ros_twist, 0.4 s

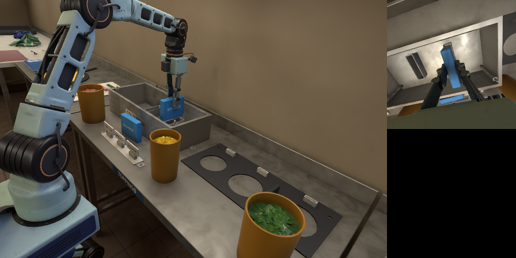R 581 82 136, 0 0 -100, -17 -98 0, 24. Base. Camera -127 -538 509, 72 51 -47, 61 -79 8

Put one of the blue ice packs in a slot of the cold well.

twist: {linear: {x: 0.002, y: 0.004, z: -0.048}, angular: {x: 0.00, y: 0.00, z: 0.02}}
gripper: {position: 0.015}
cmd_vel: {linear: {x: 0.000, y: 0.000}, angular: {z: 0.000}}
